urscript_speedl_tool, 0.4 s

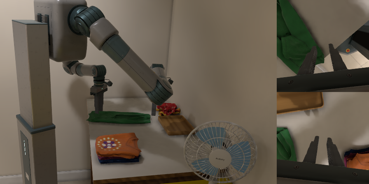R 123 607 1457, 0 100 0, -8 0 -100, 24. L -215 657 1568, 0 100 0, -40 0 -91, 36. Base. Camera 1539, 2 32 95, 100 -5 0

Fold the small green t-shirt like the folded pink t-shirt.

speedl(in_tool([-0.005, -0.018, 0.000, 0.04, 0.03, -0.41]), a=5) # right
rq_move(201) # right
speedl(in_tool([0.025, -0.092, -0.031, 0.00, -0.01, 0.27]), a=5) # left
rq_move(184) # left
set_base([0.000, 0.000, 0.000])
